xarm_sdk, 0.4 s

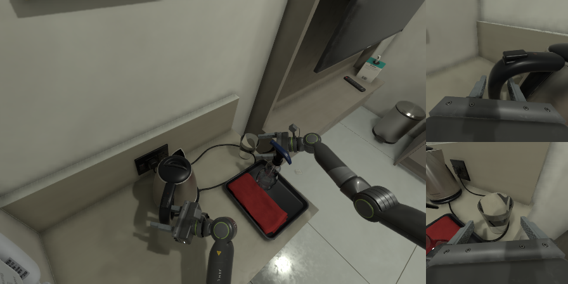R 719 95 802, 29 85 -44, 95 -32 0, 105. L 418 507 842, 35 90 -28, 93 -36 0, 47. Camera 148 446 1531, 63 -15 -76, -10 -99 11
right.set_servo_cartesian([719.0, 95.4, 802.3, 179.9, -63.8, 71.5])
right.set_gripper_position(811)
left.set_servo_cartesian([418.4, 507.1, 841.9, 180.0, -73.9, 69.0])
left.set_gripper_position(364)

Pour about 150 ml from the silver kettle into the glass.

right.set_servo_cartesian([728.6, 128.6, 791.4, 180.0, -63.7, 63.9])
left.set_servo_cartesian([409.6, 505.0, 841.6, 180.2, -73.7, 76.2])
